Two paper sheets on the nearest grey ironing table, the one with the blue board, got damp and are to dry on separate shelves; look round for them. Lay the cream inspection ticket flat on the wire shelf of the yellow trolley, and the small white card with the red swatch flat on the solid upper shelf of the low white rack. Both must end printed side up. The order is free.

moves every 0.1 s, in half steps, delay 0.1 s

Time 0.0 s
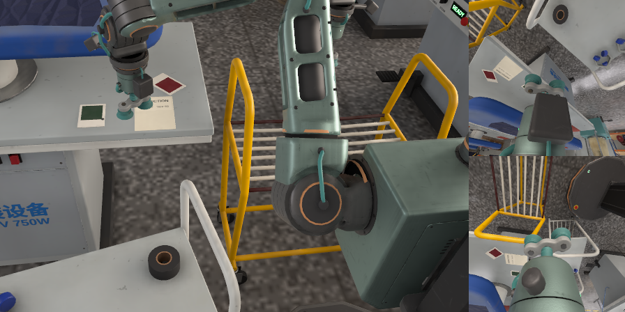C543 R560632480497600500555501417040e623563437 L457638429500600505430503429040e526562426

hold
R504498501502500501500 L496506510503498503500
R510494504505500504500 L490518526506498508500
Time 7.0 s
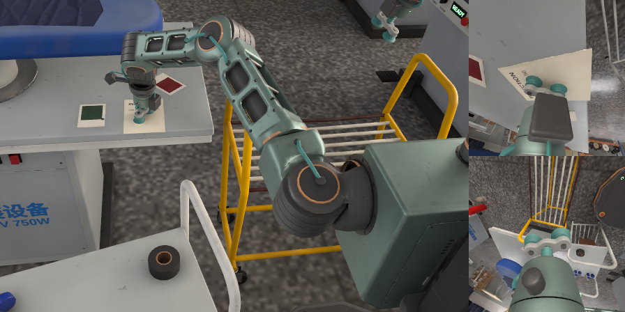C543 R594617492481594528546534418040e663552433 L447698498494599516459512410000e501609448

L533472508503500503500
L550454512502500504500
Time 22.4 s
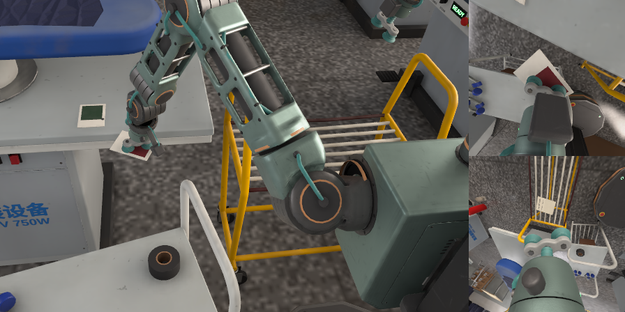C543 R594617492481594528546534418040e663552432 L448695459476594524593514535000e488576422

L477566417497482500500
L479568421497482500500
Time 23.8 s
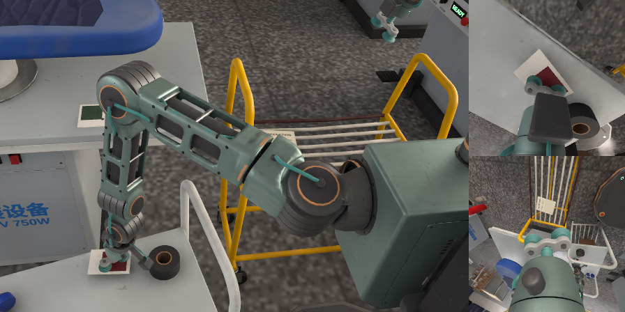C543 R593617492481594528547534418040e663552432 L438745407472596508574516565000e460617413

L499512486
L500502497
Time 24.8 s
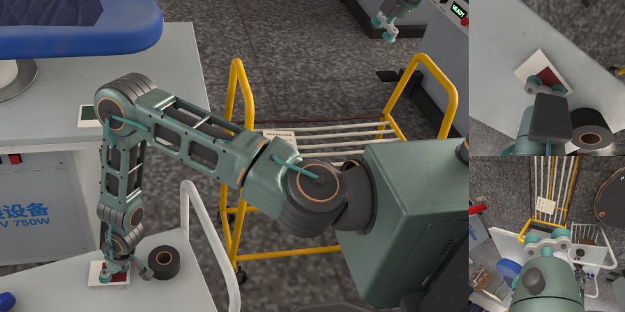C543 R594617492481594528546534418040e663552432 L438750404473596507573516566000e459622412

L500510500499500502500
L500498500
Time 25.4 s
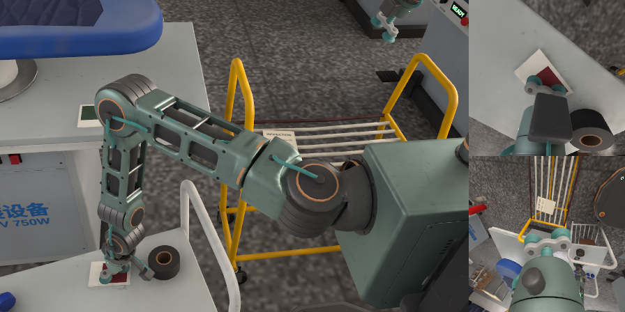C543 R593617492481594528547534418040e663552432 L438751404473596506573517566000e459622413

hold
L500500500500500500530
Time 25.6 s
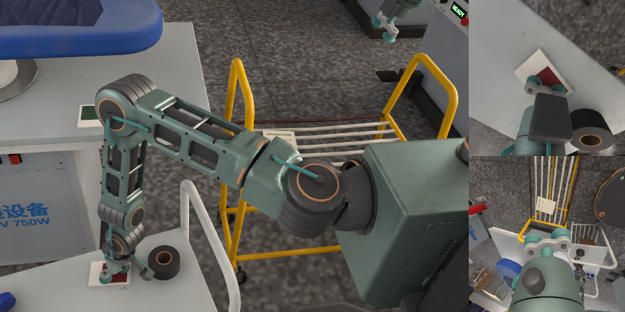C543 R594617492481594528546534418040e663552432 L438751404472596506573517566000e459622413

hold
hold
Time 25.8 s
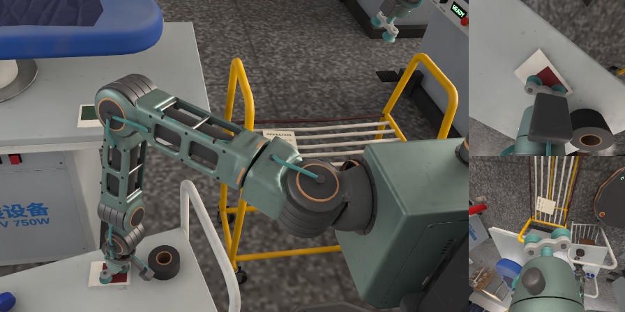C543 R593617492481594528547534418040e663552432 L438751404473596506573516566000e459622412

hold
hold
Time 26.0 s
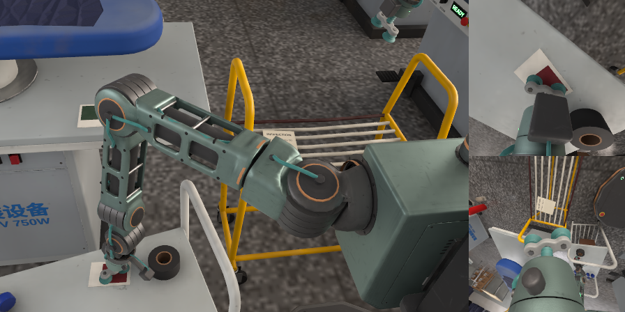C543 R594617492481594528546534418040e663552432 L438751404473596506573516566040e459622412

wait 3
L498478499502500501500
L498454499505500504500
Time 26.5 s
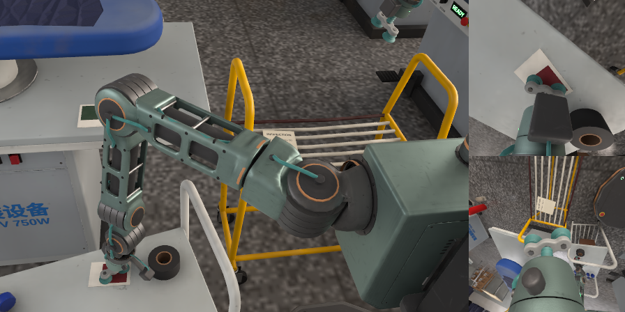C543 R594617492481594528546534418040e663552432 L438751404473596506573517566040e459622413

L500430500505502504500
L500416500505502504500
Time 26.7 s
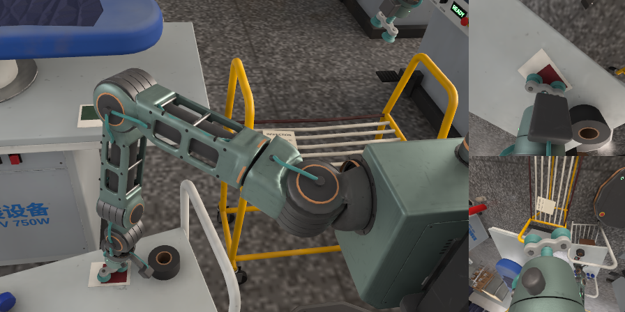C543 R593617492481594528547534418040e663552432 L438746404472596508573516567040e459618412

L500414500505500504500
L498418499503500503500
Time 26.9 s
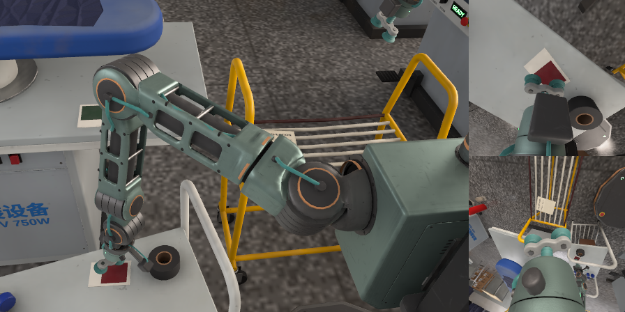C543 R593617492481594528547534418040e663552432 L438737404470595509573516566040e460609411

L498426499503500503500
L500436500
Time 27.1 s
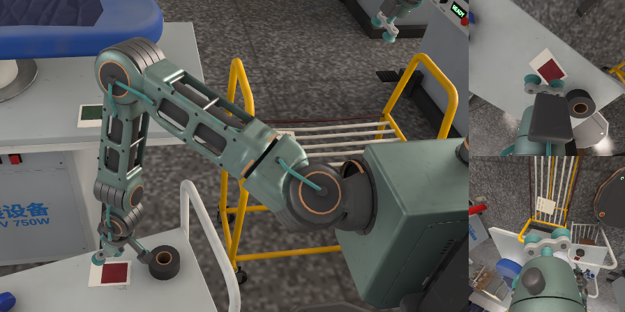C543 R593617492481594528546534418040e663552432 L438728404469595511573516566040e463601410

L500450500502500501500
L500464500
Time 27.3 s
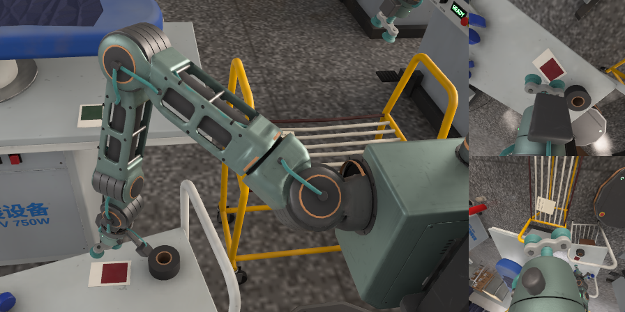C543 R593617492481594528547534418040e663552432 L438719404469594512573516567040e466592409

L498480499500500503500
hold
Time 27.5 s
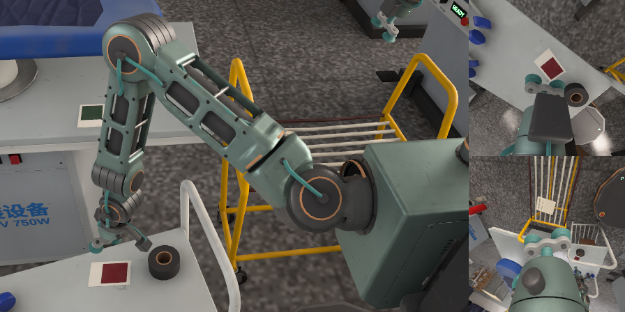C543 R593617492481594528547534418040e663552432 L438716404468594512573516567040e467589409

L500500500500500500500
hold
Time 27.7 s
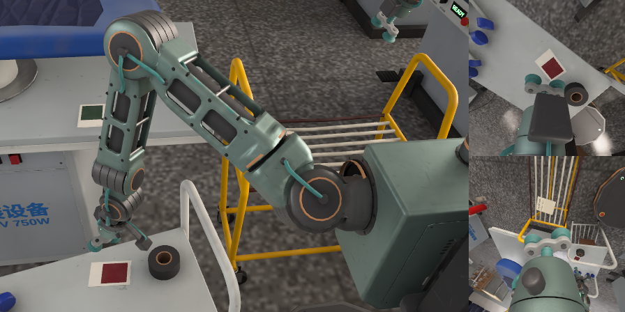C543 R593617492481594528547534418040e663552432 L438716404467594512573517567040e467589409

hold
hold
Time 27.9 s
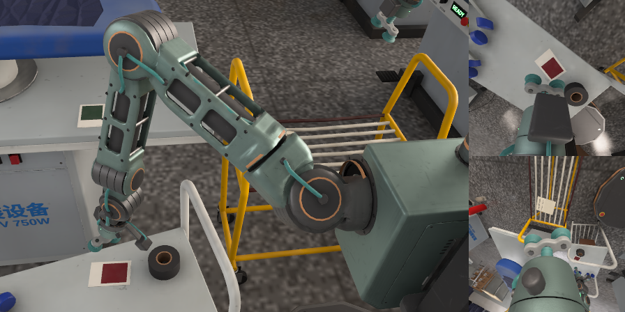C543 R593617492481594528547534418040e663552432 L438716404468594512573516567040e467589409

hold
hold
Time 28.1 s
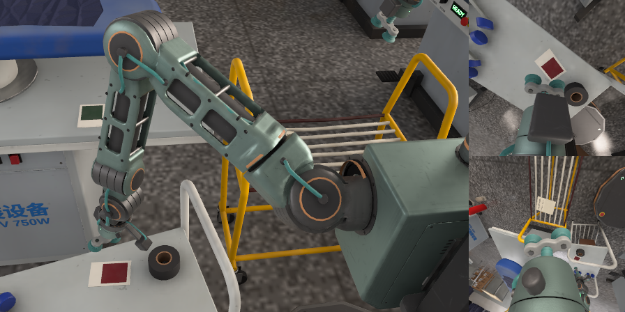C543 R593617492481594528547534418040e663552432 L438716404468594512573516567040e467589409

hold
hold
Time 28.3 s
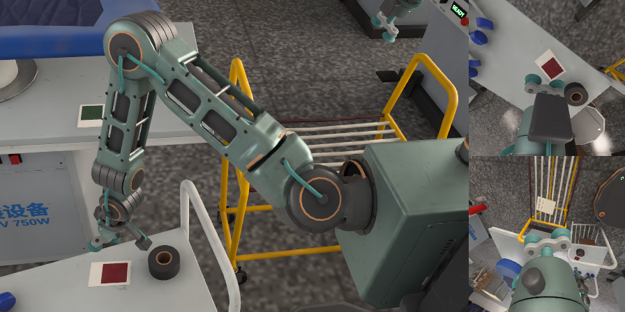C543 R593617492481594528547534418040e663552432 L438716404468594512573516567040e467589409

done
